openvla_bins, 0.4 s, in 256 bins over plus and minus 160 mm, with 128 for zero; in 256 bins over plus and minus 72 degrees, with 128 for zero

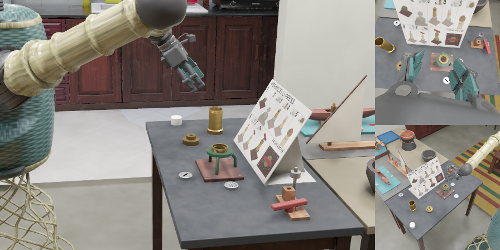R 28 -145 1802, 58 73 37, 0 46 -89, 68. Camera 791, 2 -94 -34

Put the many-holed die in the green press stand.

164 191 97 129 144 144 154
